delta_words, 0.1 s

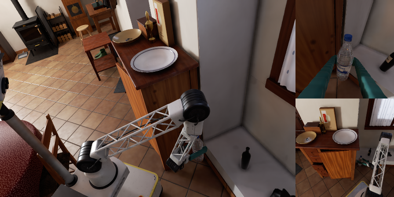R 119 1424 967, 46 59 66, 82 0 -57, 89. Camera 1800, -14 64 76, 98 21 0

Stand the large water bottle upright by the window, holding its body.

R right 39 up 41 away 4 tipaway 1 cw 7 close 19
